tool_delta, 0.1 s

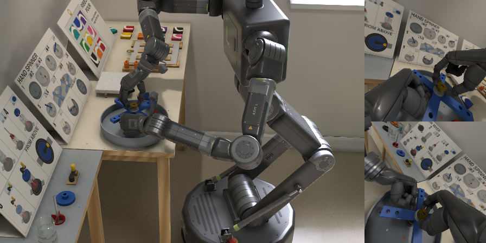R -176 1052 1621, 1 100 -1, -91 0 -40, 21, tips 14 28 124, 24 66 125, 6 64 124, -10 41 57, -22 41 51. L -180 1089 1585, 0 50 86, 100 0 0, 0, tips 21 -44 80, 19 -40 121, 6 -44 74, -10 -41 66, -22 -39 60. Base. Camera 1162, 0 57 82, 100 0 0

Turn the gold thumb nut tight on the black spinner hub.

R501500500499499558486t503507498i499496499m500497499r500500500l500500500 L501501502500500500500t500500500i499496501m500500500r500501500l500500500 B500500500
